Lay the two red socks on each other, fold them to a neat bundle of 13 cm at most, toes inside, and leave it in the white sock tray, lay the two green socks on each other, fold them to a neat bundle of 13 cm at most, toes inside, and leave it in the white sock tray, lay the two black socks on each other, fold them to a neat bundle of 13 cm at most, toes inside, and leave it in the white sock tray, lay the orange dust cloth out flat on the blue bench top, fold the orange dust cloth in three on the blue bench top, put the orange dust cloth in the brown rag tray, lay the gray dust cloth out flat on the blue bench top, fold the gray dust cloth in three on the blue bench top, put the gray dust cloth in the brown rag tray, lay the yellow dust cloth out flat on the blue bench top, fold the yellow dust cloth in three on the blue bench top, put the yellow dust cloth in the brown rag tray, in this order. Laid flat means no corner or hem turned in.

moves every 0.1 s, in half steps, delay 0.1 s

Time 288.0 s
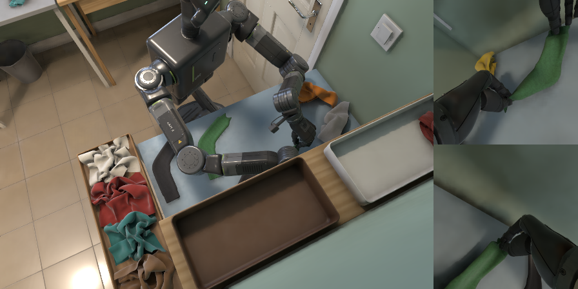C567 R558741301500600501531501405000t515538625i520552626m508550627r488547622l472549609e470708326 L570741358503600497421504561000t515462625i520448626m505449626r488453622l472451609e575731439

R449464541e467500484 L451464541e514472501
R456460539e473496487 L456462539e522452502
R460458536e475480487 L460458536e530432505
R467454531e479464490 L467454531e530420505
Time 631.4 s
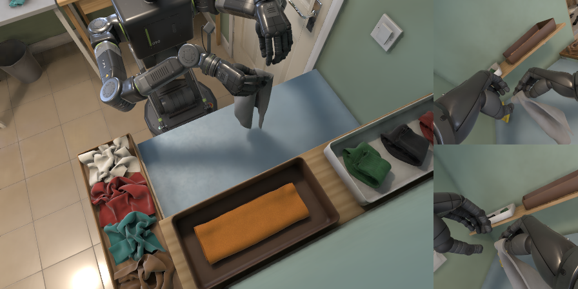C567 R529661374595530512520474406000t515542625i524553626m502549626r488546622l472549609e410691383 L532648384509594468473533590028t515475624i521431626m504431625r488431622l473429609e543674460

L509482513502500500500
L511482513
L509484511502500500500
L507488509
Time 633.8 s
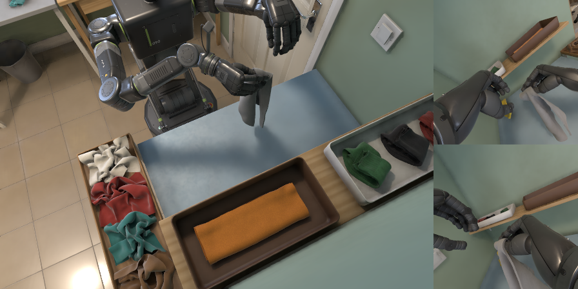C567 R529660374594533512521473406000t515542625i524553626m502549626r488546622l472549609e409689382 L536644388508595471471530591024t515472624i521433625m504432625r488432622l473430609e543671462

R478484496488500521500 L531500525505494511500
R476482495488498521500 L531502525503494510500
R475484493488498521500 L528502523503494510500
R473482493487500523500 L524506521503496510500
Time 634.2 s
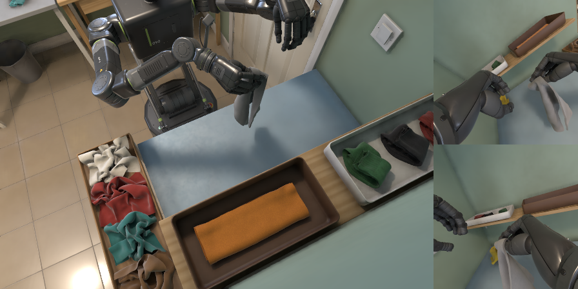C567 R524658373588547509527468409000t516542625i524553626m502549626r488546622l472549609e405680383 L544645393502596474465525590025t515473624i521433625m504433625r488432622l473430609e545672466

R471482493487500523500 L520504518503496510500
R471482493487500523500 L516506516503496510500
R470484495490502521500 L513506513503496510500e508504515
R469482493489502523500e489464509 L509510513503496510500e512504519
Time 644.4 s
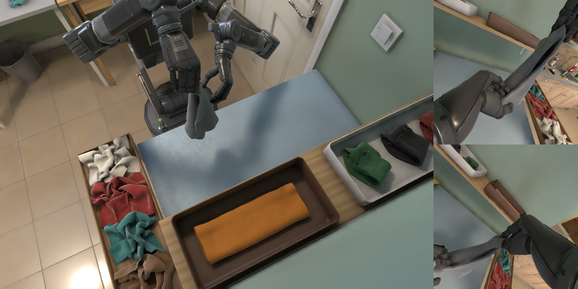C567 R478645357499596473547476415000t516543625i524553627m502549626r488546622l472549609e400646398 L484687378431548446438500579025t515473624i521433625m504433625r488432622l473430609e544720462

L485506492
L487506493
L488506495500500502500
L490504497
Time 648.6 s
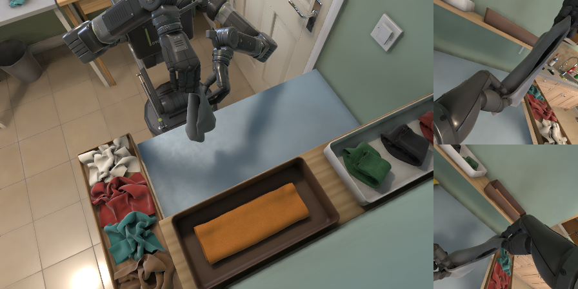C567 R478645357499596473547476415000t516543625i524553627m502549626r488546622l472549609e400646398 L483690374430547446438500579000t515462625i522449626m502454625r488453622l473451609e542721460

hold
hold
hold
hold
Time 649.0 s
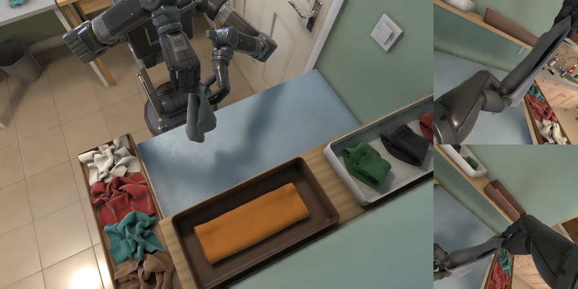C567 R478645357499596473547476415000t516543625i524553627m502549626r488546622l472549609e400646398 L483690374430547446438500579000t515462625i522449626m502454625r488453622l473451609e542721460

hold
hold
hold
hold
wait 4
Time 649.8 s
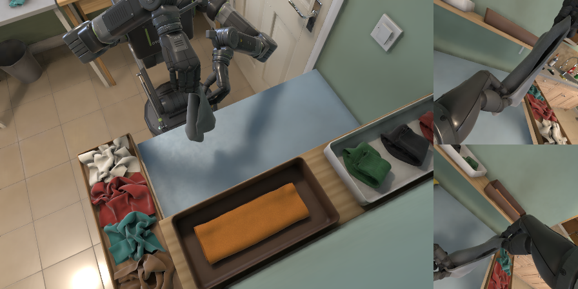C567 R478645357499596473547476415000t516543625i524553627m502549626r488546622l472549609e400646398 L483690374430547446439500579000t515462625i522449626m502454625r488453622l473451609e542721460

hold
hold
hold
hold
R494502501 L503496508502502496500
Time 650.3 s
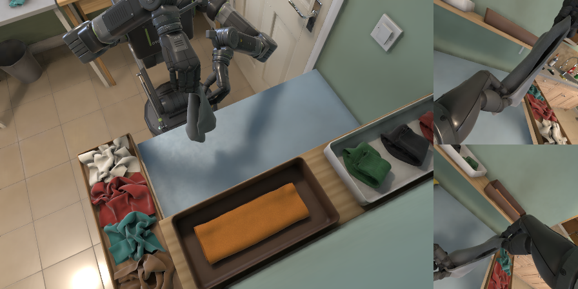C567 R478645357499596473547476415000t516543625i524553627m502549626r488546622l472549609e400646398 L483690374430547446439500579000t515462625i522449626m502454625r488453622l473451609e542721460

R490506499502502500500 L510494515507502493500
R484510498506502501500 L518490522509504487500
R480514498508502501500 L523490527512504485500
R478518500508500499500 L525488527512506483500
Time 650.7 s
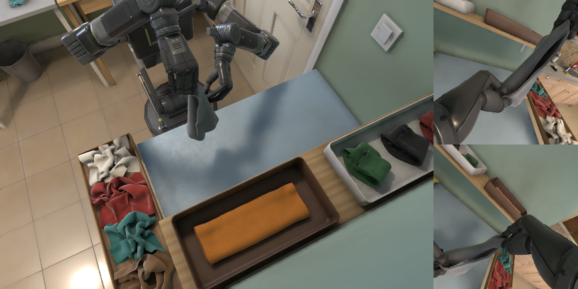C567 R476648357499597476547479414000t516543625i524553627m502549626r488546622l472549609e398647397 L486689378433555450440500580000t515462625i522449626m502454625r488453622l473451609e545717462

R478518502508500499500 L526486523512506481500
R477518504508500499500 L528484519512506481500
R477520508508500501500 L528484517514504481500
R477522510508502501500 L529486515514504481500
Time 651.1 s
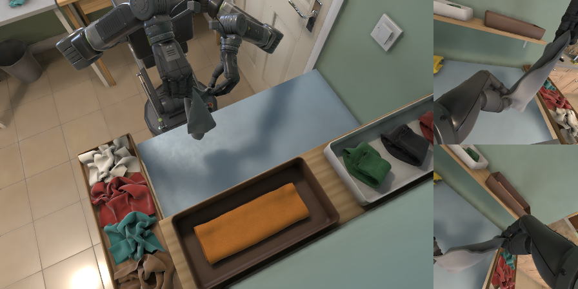C567 R473652357499598480547483413000t516543625i524553627m502549626r488546622l472549609e395649395 L491687381438565457443500582000t515462625i522449626m502454625r488453622l473451609e547712463

R477522512508502501500 L527484515512506481500
R477522512508500499500 L525482513512506481500
R478522514508500499500 L523480513512506481500
R480524514508500499500 L521480512512504481500
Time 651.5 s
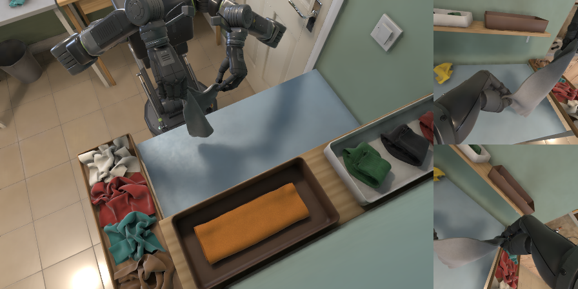C567 R468657359499599486546488412000t516543625i524553627m502549626r488546622l472549609e389652391 L498684385446577466446500584000t516461625i522449626m502454625r488453622l473451609e549703463

R482526516508500501500 L521480510510504481500
R484528518508500501500 L521478508510504481500
R486528519508502501500 L519478508512506481500
R488528517508500499500 L515478510512506481500
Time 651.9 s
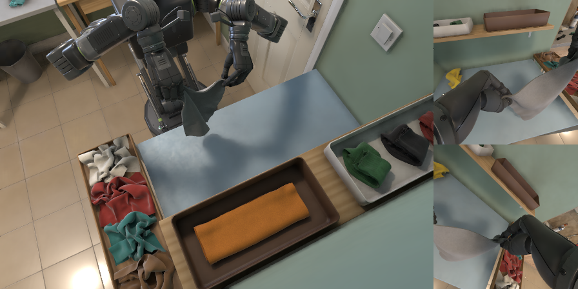C567 R465662362499600491546492411000t516543625i524553627m502549626r488546622l472549609e386654390 L502681386455585473449500586000t516461625i522449626m502454625r488453622l473451609e549698463

R490528515508500499500 L513476509510506481500
R490528515508500499500 L511476509510504481500e496458500
R492530515508500501500 L509476509510504481500e497450506
R496528516506500501500 L507478511508504483500e497450508
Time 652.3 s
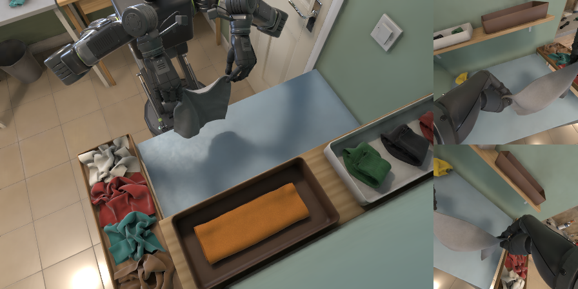C567 R464668365500600496546496411000t516543625i524553627m502549626r488546622l472549609e383658388 L505678388465592481452500588000t516461625i522449626m502454625r488453622l473451609e547690462

R497524512506500501500 L505480511508504485500e495458506
R499520510 L503484508507504487500e496470504
R499514508504500500500 L501486506505504490500e496472504
R499506506
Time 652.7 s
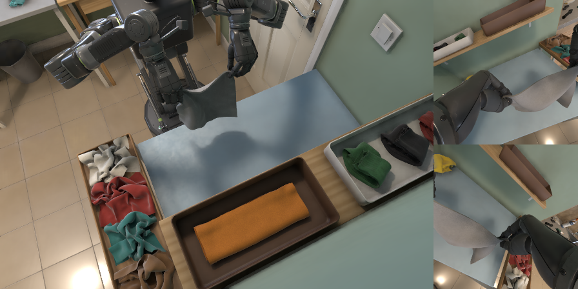C567 R463674368499600500546500411000t516543625i524553627m502549626r488546622l472549609e382661386 L507674390475596488455500589000t516461625i522449626m502454625r488453622l473451609e547680463

L500494504500500498500
R500498502
hold
hold
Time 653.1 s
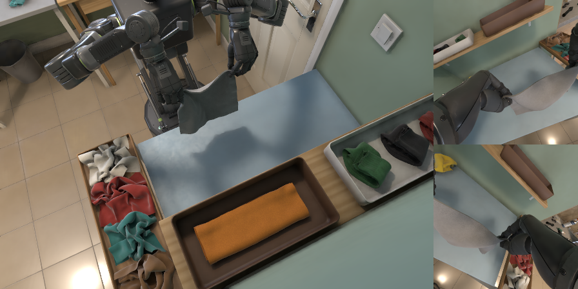C567 R464674368499600500546500411000t516543625i524553627m502549626r488546622l472549609e381661386 L507674390475596488455500589000t516461625i522449626m502454625r488453622l473451609e547679464

hold
hold
hold
hold
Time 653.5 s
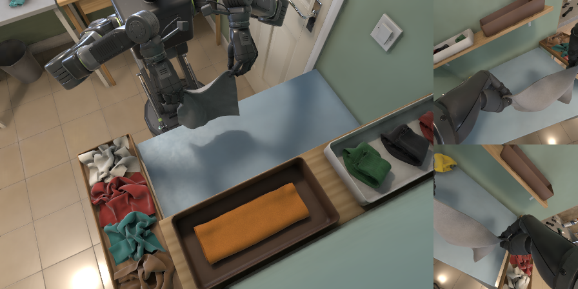C567 R464674368499600500546500411000t516543625i524553627m502549626r488546622l472549609e382661386 L507674390475596488455500589000t516461625i522449626m502454625r488453622l473451609e547679463

hold
hold
hold
hold
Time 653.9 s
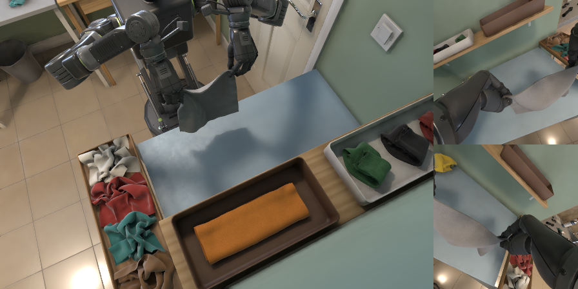C567 R464674368499600500546500411000t516543625i524553627m502549626r488546622l472549609e382661386 L507674390475596488455500589000t516461625i522449626m502454625r488453622l473451609e547679463

hold
hold
hold
hold
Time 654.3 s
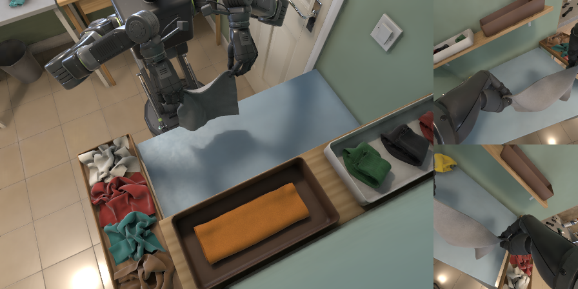C567 R464674368499600500546500411000t516543625i524553627m502549626r488546622l472549609e382661386 L507674390475596488455500589000t516461625i522449626m502454625r488453622l473451609e547679463

hold
hold
hold
hold
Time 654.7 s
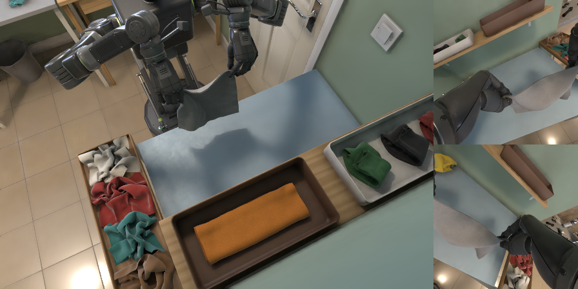C567 R464674368499600500546500411000t516543625i524553627m502549626r488546622l472549609e382661386 L507674390475596488455500589000t516461625i522449626m502454625r488453622l473451609e547679463

hold
hold
hold
hold
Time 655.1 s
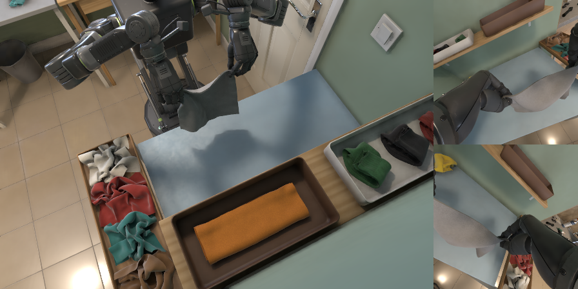C567 R464674368499600500546500411000t516543625i524553627m502549626r488546622l472549609e382661386 L507674390475596488455500589000t516461625i522449626m502454625r488453622l473451609e547679463

hold
hold
hold
hold
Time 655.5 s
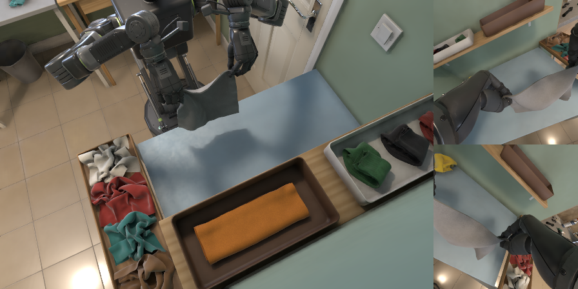C567 R464674368499600500546500411000t516543625i524553627m502549626r488546622l472549609e382661386 L507674390475596488455500589000t516461625i522449626m502454625r488453622l473451609e547679463

R491498511 L495498512500502498500
R484498522 L491500525e510490519
R476500534 L486500539502504496500e513478530
R471500541e471492505 L483500546503504494500e514474536
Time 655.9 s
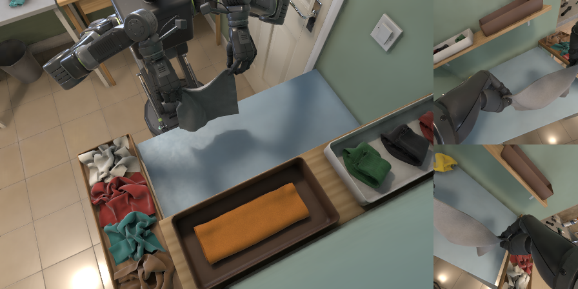C567 R461674371499600500546500411000t516543625i524553627m502549626r488546622l472549609e379661386 L506674394477597489456500590000t516461625i522449626m502454625r488453622l473451609e548677467

R471502543e465484510 L481502548503504494500e512476534
R471504543e467486511 L481504546503504494500m502507496e511486527
R473506541 L481506544502504496500e508490521
R474508539 L481508542502504496500e510492523
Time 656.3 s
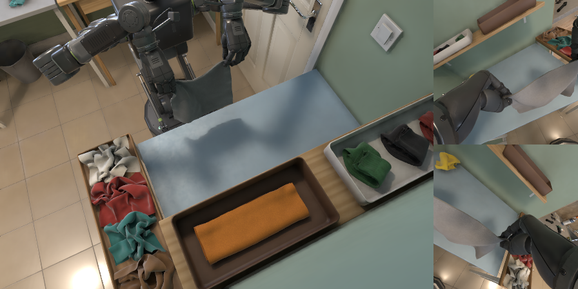C567 R456676379499600500546500411000t516543625i524553627m502549626r488546622l472549609e373658388 L502675403480598491458500591000t516461625i522449626m502454625r488453622l473451609e550674473

R476508540 L481508542e509482531
R477510542500500500500e477494508 L479510542
R479512542498500498500e472486513 L477512544498500500500
R479516544e474486513 L477516544
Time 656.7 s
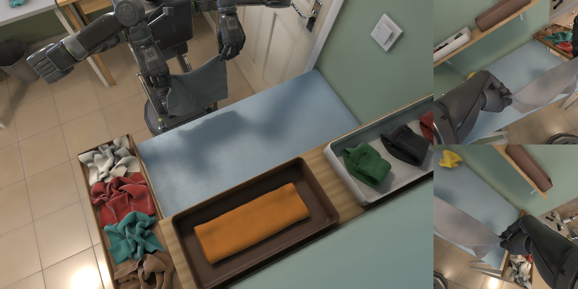C567 R452678386500600500546500411000t516543625i524553627m502549626r488546622l472549609e370658389 L499678410481598491459500591000t516461625i522449626m502454625r488453622l473451609e552672477

R477520542496500498500 L477520542496500498500
R478524540 L480524540496498498500
R482526532496500498500 L482526534496498498500
R485528529 L485528529
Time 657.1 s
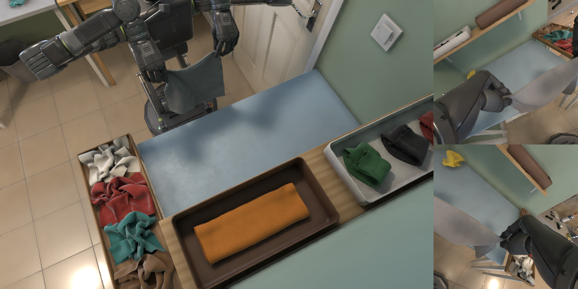C567 R448682394501600497545497411000t516543625i524553627m502549626r488546622l472549609e365656391 L495682418482598488458504591000t516461625i522449626m502454625r488453622l473451609e554673480

R490530521498500500500 L490528519498500500500
R493532513 L493530513
R495536508 L495536508
R495540506 L497542506
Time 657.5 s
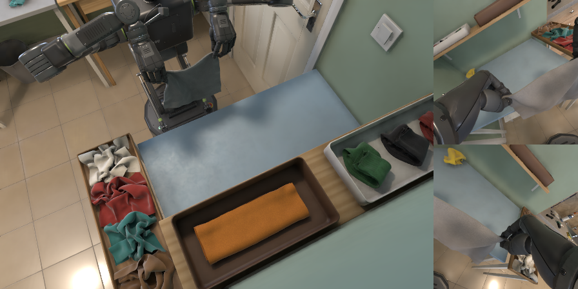C567 R446690397502600496545495411000t516543625i524553627m502549626r488546622l472549609e363659390 L493689421483598487458505591000t516461625i522449626m502454625r488453622l473451609e556676483

R497544506 L497546506
R497546506 L497546506
R497546506 L497546506
R498544504 L498542504
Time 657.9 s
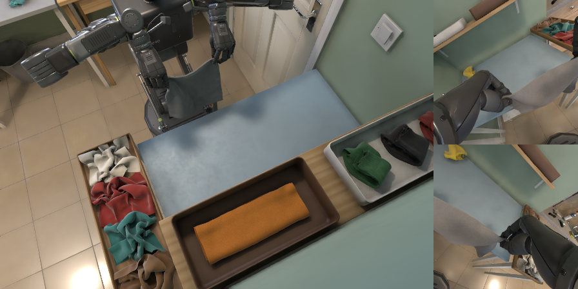C567 R446699398502600496545495411000t516543625i524553627m502549626r488546622l472549609e363663388 L493699422483598487458505591000t516461625i522449626m502454625r488453622l473451609e557681484

R498538500 L498538500
R500534496 L500532496
R505528488e502510496 L505528488
R510526479 L510526479
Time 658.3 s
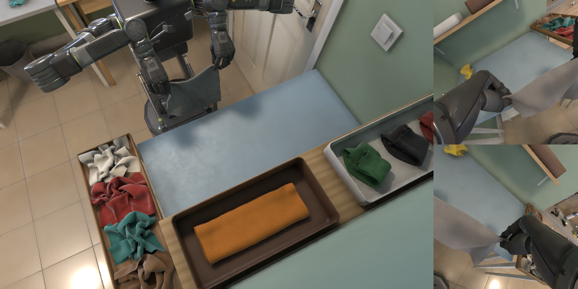C567 R446706397502600496545495411000t516543625i524553627m502549626r488546622l472549609e363665386 L493706421483598487458505591000t516461625i522449626m502454625r488453622l473451609e558685484

R516522467502500500500 L518524468502500500500
R520522460 L522524460e502514500
R523522452502500500500 L523522452502502500500e499520492
R526520448502500502500 L526520448502502500500e498528486
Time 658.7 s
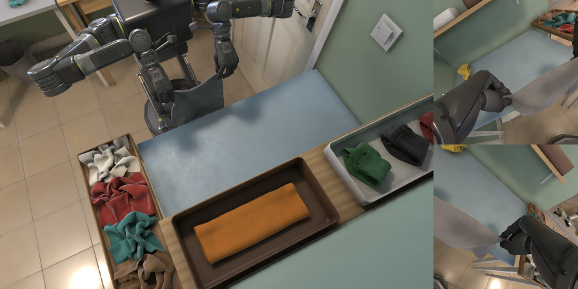C567 R450711389501600497546497411000t516543625i524553627m502549626r488546622l472549609e364670384 L498712413482598489459503591000t516461625i522449626m502454625r488453622l473451609e559689484

R526520446502500502500e514530485 L526518446502500502500
R528520447502500500500 L528518447502500502500
R526520448502500500500 L526520448
R525520450502500500500 L525520450502500500500
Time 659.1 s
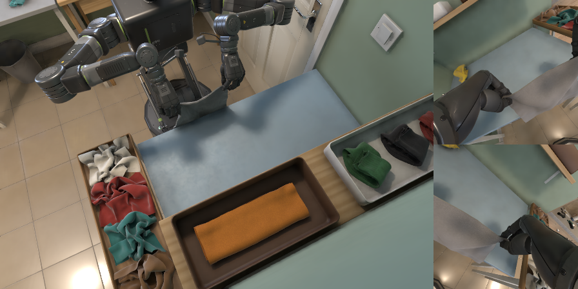C567 R456716378500600499546499411000t516543625i524553627m502549626r488546622l472549609e367675382 L503716402481598491459501591000t516461625i522449626m502454625r488453622l473451609e558694480

R523520454502500500500 L523520454502500500500
R521520456502500500500 L521520456502500502500
R521520456502500502500 L521520456502500502500
R521520458502500502500 L521520458502500500500
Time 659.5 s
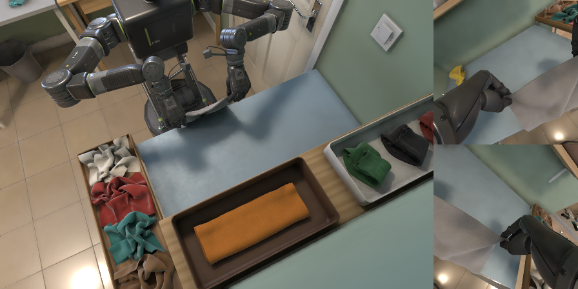C567 R460720370499600501546501411000t515543625i524553627m502549626r488546622l472549609e370678381 L507720394480598493459499591000t516461625i522449626m502454625r488453622l473451609e557696478

R521520458502500500500 L521520458502502500500
R521520458502500500500 L523520458502502500500
R521520458502500500500 L523518458502500500500
R523518458502500500500 L521518458502500502500
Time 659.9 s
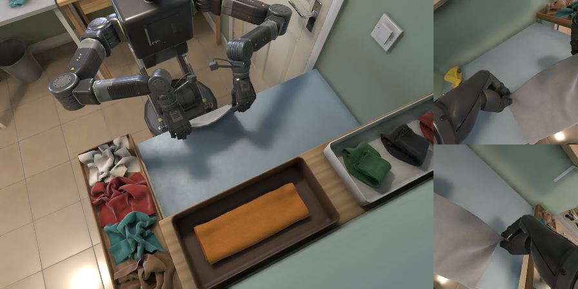C567 R464724361498600503546504411000t515543625i524553627m502549626r488546622l472549609e374680380 L512724385480598495460497592000t516461625i522449626m502454625r488453622l473451609e555699474

R523518458504500500500 L521518458502500502500
R521518456 L521518456502500500500e487502474
R521518456502502502500 L523518456502500500500
R521518458502502502500 L521516458502500500500
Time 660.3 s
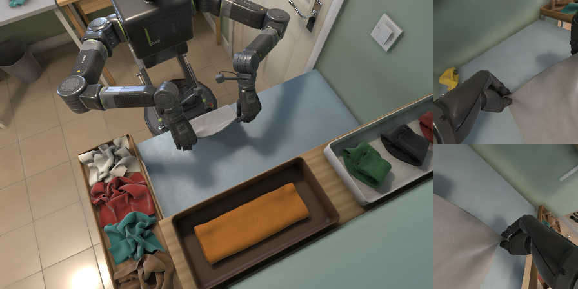C567 R470729351497600506545506411000t515543625i524553627m502549626r488546622l472549609e380684378 L517729375478598497461494592000t516461625i522449626m502454625r488453622l473451609e552700468

R520516462502500502500 L520516462504500502500
R518514466502500500500 L518514466
R513510473502500500500 L513510471
R508506479 L508506481500500500500
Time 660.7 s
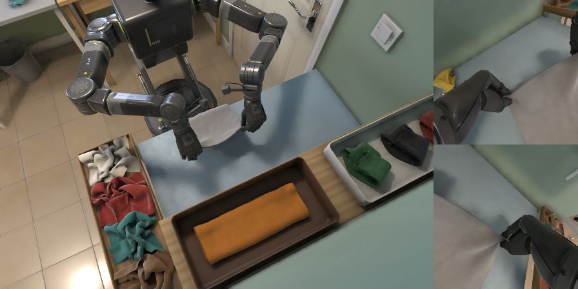C567 R473732344496600508545509411000t515543624i524553627m502549626r488546622l472549609e385686378 L520732368477597499461491592000t516461625i522449626m502454625r488453622l473451609e550701464

R505502490 L503502490
hold
hold
hold
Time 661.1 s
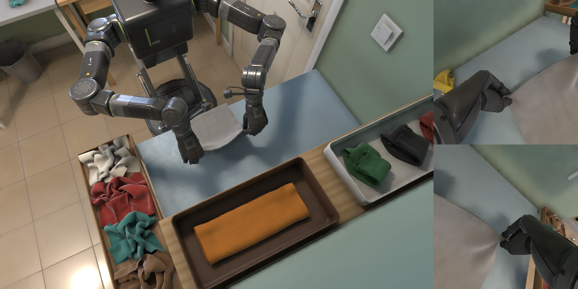C567 R474733342496600508545509411000t515543624i524553627m502549626r488546622l472549609e387686378 L521733366477597499461491592000t516461625i522449626m502454625r488453622l473451609e548701462

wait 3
R498498504 L498498504 B501500500
R495496508 L497498508 B503500500
R495498510 L497498510 B504500500
R495498512 L495498512 B505499500
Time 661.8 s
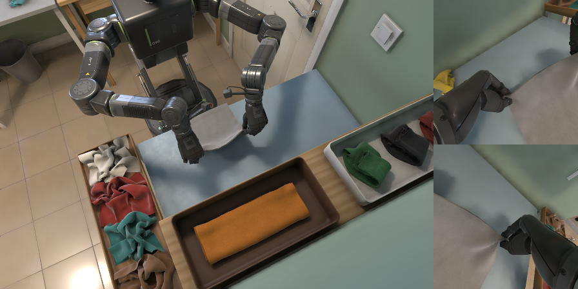C567 R474733343496600507545509411000t515543624i524553627m502549626r488546622l472549609e387686377 L521733366477597499461492592000t516461625i522449626m502454625r488453622l473451609e549702462

R492498515 L492498515 B507499500
R490496517 L490496519 B509499501
R490498519 L492498521 B510499501
R491498523 L492498521 B510499500
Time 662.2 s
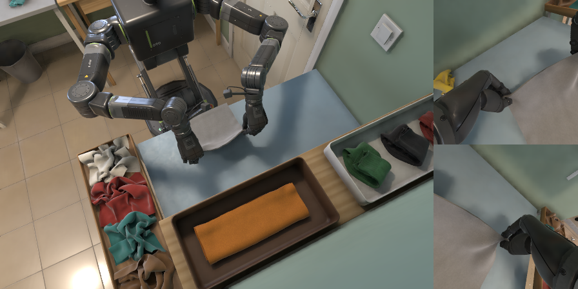C567 R474733342496600507545508411000t515543624i524553627m502549626r488546622l472549609e386686374 L521733366477597499461492592000t516461625i522449626m502454625r488453622l473451609e552702461

R489498527 L489498525 B511499500
R487496529 L487496529 B513499500
R487498529 L487498529e510496515 B514499501
R487500529e488492501 L487498529 B514499501
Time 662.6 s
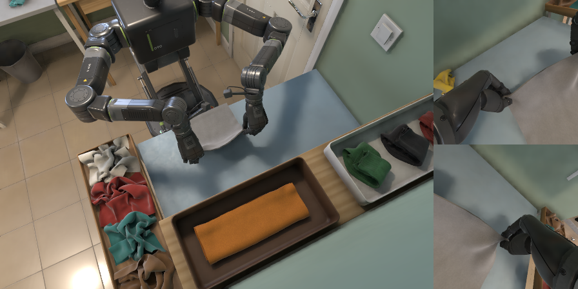C567 R474733342496600507545508411000t515543624i524553627m502549626r488546622l472549609e386686370 L521733366477597499461492592000t516461625i522449626m502454625r488453622l473451609e555702460

R487498531 L487498531502502500500 B515499501
R486496535 L486496535 B516499500
R486498535 L484498533 B516499500
R484498535 L484498533500500500500 B516498500
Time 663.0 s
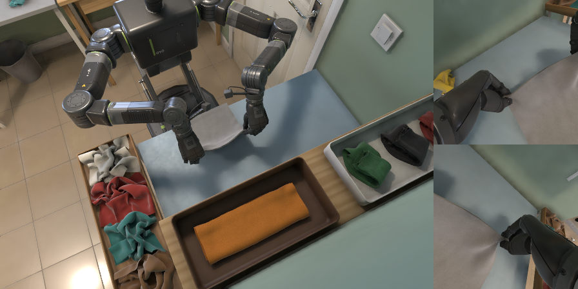C567 R475733342496600507545508411000t515543624i524553627m502549626r488546622l472549609e385684364 L522733366477597500461491592000t516461625i522449626m502454625r488453622l473451609e559702458

R484496535 L484498535 B517498501
R484498535 L484498535 B517499501
R484498533 L486498535 B516499501
R484496535 L486496537 B516498500
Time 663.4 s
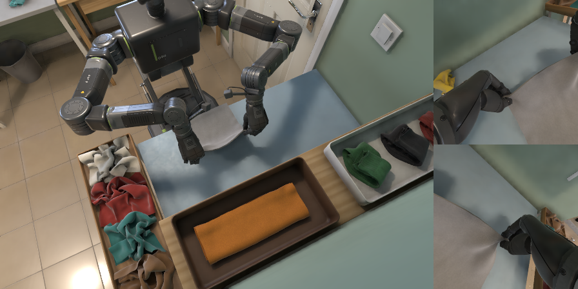C567 R475733342496600507546509411000t515543624i524553627m502549626r488546622l472549609e386684356 L522733366477597500461491592000t516461625i522449626m502454625r488453622l473451609e565702454

R484496535 L484496535 B516498500
R484498533 L483498530 B515499501
R487500531 L487500529 B514499501
R489498531 L489498531 B514499500
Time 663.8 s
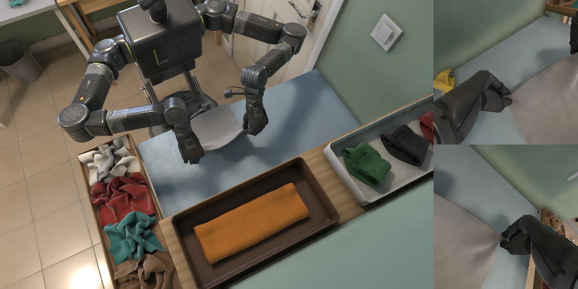C567 R475733342496600507546508411000t515543624i524553627m502549626r488546622l472549609e386684351 L522733366477597499461491592000t516461625i522449626m502454625r488453622l473451609e568703452

R487496529 L487496529 B514499500
R487498525 L487498525e505494513 B513499501
R489498525 L489498523 B511499501
R489498523 L489498523 B510499500
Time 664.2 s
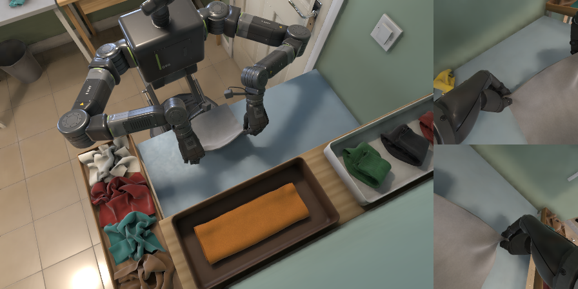C567 R475733342496600507546509412000t515543624i524553627m502549626r488546622l472549609e387683346 L522733366477597500461491591000t516461625i522449626m502454625r488453622l473451609e572702450

R490496521 L490498521 B509499500
R492498517 L492498517 B508499500
R495498513 L495498513 B506499500
R495498512 L495498512 B505500500
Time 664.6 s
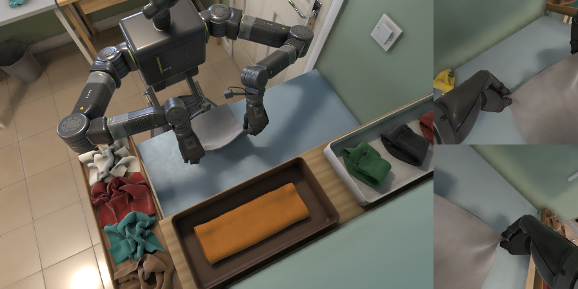C567 R475733342496600507546509412000t515543624i524553627m502549626r488546622l472549609e388683342 L522733366477597499461491591000t516461625i522449626m502454625r488453622l473451609e574702448

R495498510 L495496510 B504500501
R497498506 L497496508
L498498504
hold
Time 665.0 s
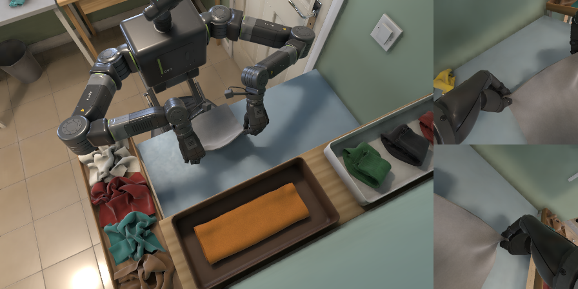C567 R475733342496600507546509412000t515543624i524553627m502549626r488546622l472549609e388683341 L522733366477597500460491591000t516461625i522449626m502454625r488453622l473451609e575702447

hold
hold
hold
R503502492 L503502492502500500500
